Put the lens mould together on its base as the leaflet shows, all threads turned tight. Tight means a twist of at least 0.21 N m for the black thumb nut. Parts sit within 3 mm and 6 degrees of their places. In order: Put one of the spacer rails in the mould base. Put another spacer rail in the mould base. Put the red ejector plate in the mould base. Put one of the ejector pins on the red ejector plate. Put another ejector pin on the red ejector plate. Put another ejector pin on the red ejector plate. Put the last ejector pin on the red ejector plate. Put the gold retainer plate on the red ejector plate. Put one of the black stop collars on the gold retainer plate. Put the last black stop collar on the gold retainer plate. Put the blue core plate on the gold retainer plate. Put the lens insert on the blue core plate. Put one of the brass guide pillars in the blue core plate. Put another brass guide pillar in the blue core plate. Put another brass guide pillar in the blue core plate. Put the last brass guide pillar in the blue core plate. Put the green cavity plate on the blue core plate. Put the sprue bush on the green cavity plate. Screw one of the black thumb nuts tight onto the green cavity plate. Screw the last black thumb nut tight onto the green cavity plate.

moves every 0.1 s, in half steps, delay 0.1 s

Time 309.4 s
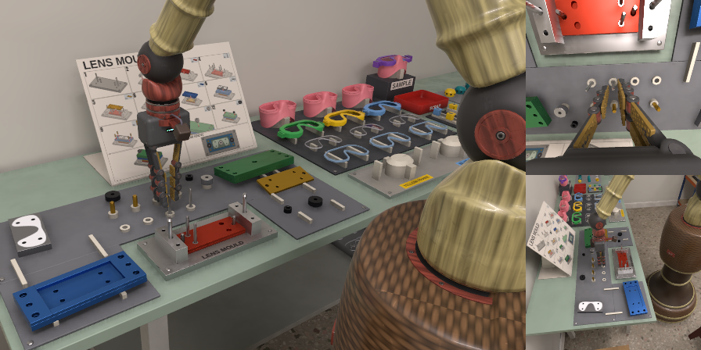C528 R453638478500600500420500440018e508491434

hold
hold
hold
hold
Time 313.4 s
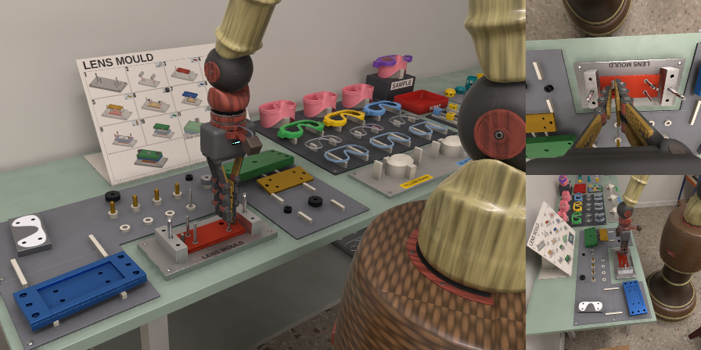C528 R486635459500600500420500441004e525476424

hold
hold
hold
hold
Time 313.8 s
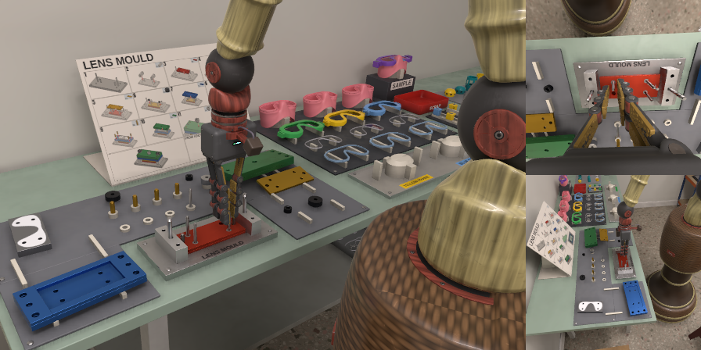C528 R486636459499600500420499441018e525476424

hold
hold
hold
R500474500
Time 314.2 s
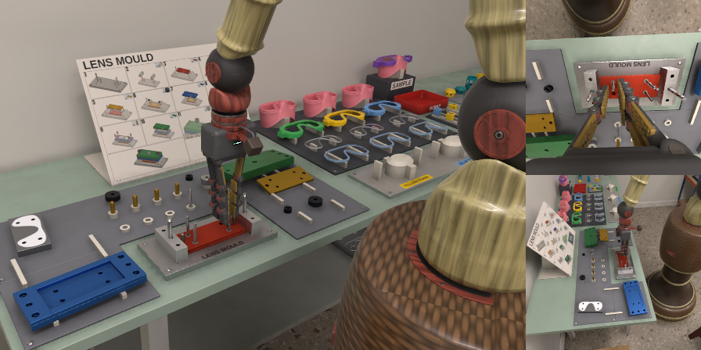C528 R486636459499600500420499441018e525476424

R496454504
R475460530
R456482555
R443496569499500498500
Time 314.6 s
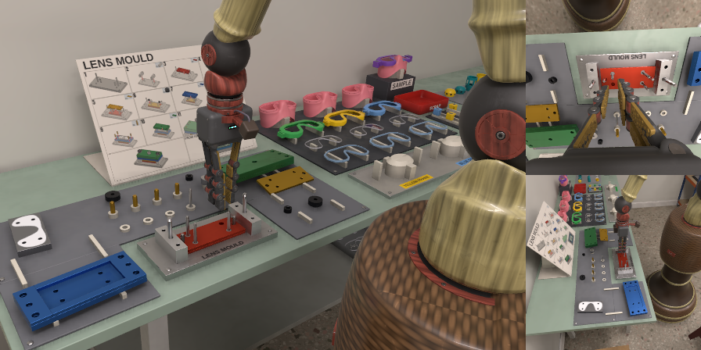C528 R482629463499600501420499441018e527473422

R440502572
R444502568
R449500563
R461502551
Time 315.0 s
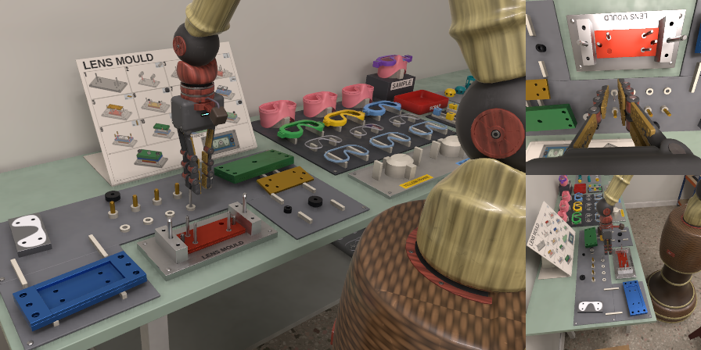C528 R469630479500600499420500440018e520480431

R470504535
R486504516
hold
hold
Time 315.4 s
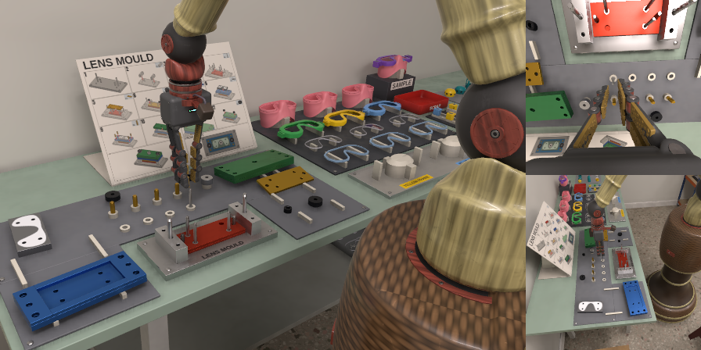C528 R464631486500600500420500440018e516485436

hold
hold
hold
R499514498
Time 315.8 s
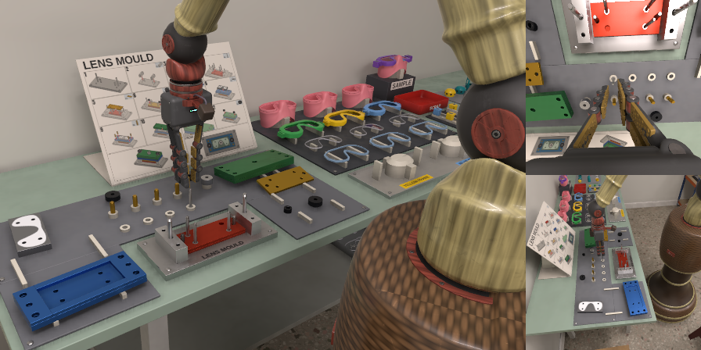C528 R464631486500600500420500440018e516485435

R501528497
R501532497
R502524499
R503514496
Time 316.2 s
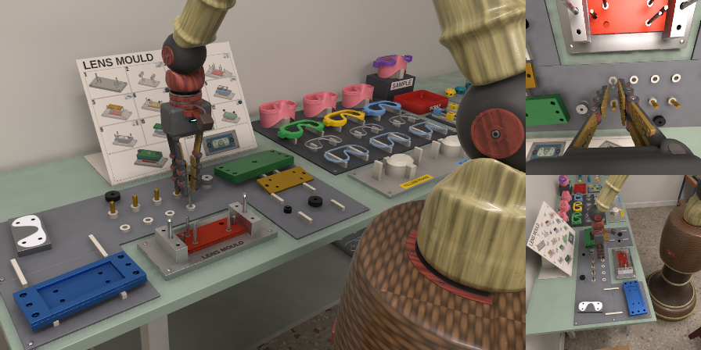C528 R463637486500600500420500440018e514488437

hold
hold
R501496497500500500482
hold
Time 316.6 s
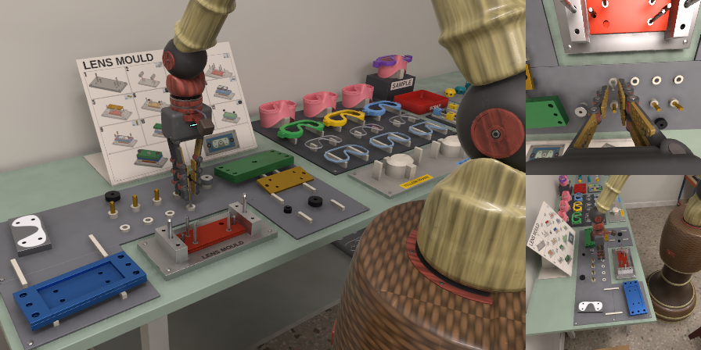C528 R464638485500600500420500440018e513490438

hold
hold
hold
hold
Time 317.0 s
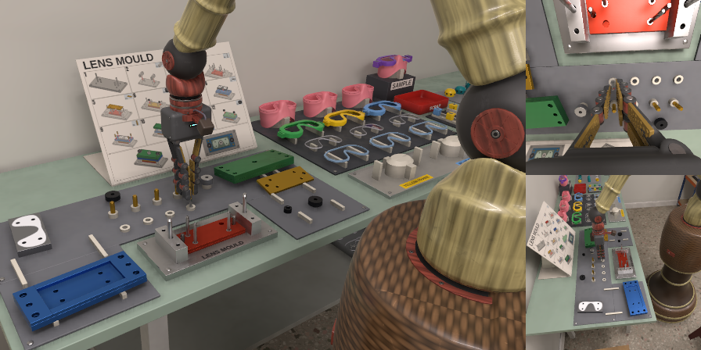C528 R463639486500600500420500440007e513490438

hold
hold
hold
hold
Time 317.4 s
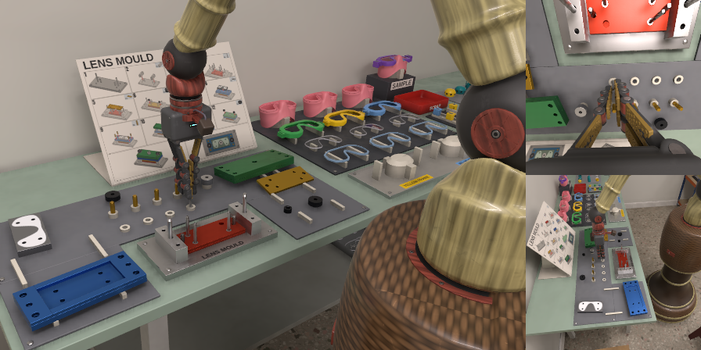C528 R463639486500600500420500440005e513490438

hold
hold
R503472496
R505450493
R515442481
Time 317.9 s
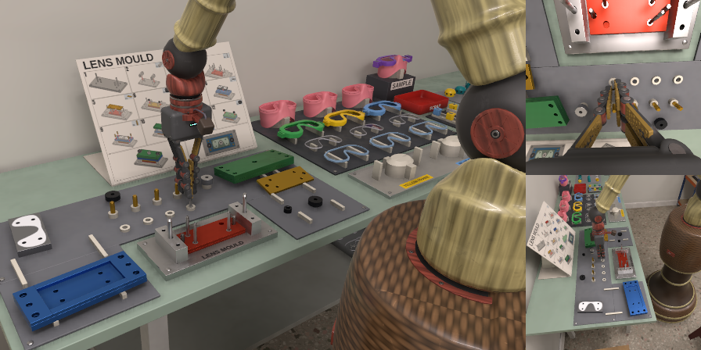C528 R464637485500600500420500440004e514489437

R527450469
R535462458
R539472454
R542478450
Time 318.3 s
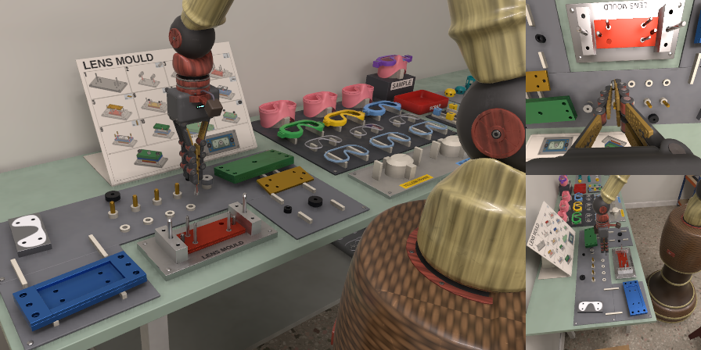C528 R469626480499600500420499440004e520479431

R542478450
R544486449
R541496453
R529522468e494500501
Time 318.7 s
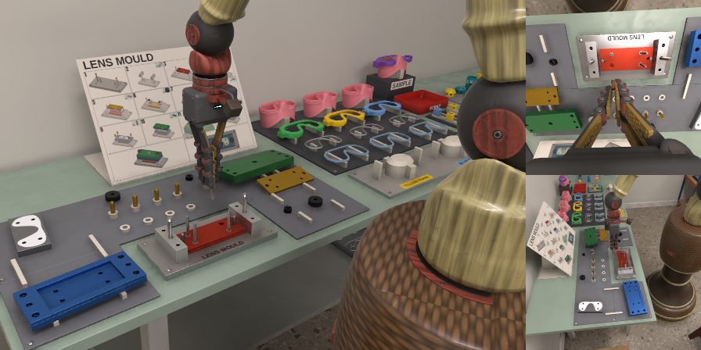C528 R478623469499600500420500440004e527472424

R514544484
R504546494
R501534497
R502514499
